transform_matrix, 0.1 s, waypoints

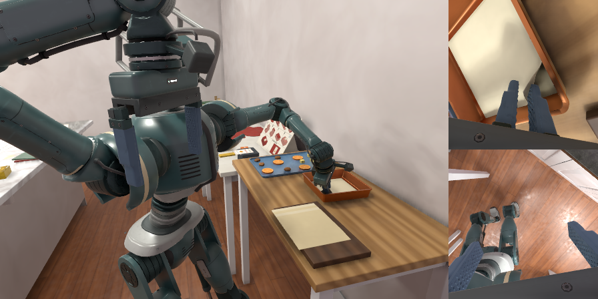R 294 -295 432, 0 0 -100, 0 -100 0, 110. L 382 459 47, 5 47 -88, -10 -88 -47, 14. Base. Camera 546 -541 563, -51 79 -33, 85 52 -5
right matrix: 1.000 -0.001 0.001 0.294 -0.001 -1.000 0.001 -0.295 0.001 -0.001 -1.000 0.432; gripper: 0.110
left matrix: 0.994 -0.101 0.051 0.382 -0.114 -0.876 0.469 0.459 -0.002 -0.472 -0.882 0.047; gripper: 0.014
base: 0.000 0.000 0.000

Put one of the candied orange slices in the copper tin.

left matrix: 0.993 -0.104 0.049 0.382 -0.114 -0.883 0.455 0.459 -0.004 -0.458 -0.889 0.048
